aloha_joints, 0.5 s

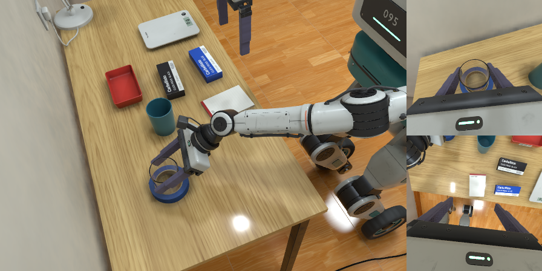R joints 129 32 -108 83 -58 98 -132, 475 -181 1052, 0 0 -100, 0 -100 0, 128. L joints 91 -4 -123 40 -107 32 -121, 789 8 829, 76 -13 -64, -17 -99 0, 79. Torso joints 267. Camera 769 534 1666, -13 -58 -81, -93 35 -10
[1.592, -0.064, -2.151, 0.697, -1.870, 0.555, -2.108, 0.62, 2.249, 0.564, -1.878, 1.457, -1.020, 1.716, -2.298, 1.00, 0.267]

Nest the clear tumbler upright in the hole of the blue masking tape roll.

[1.585, -0.063, -2.142, 0.686, -1.849, 0.550, -2.144, 0.78, 2.248, 0.564, -1.878, 1.455, -1.020, 1.716, -2.299, 1.00, 0.267]
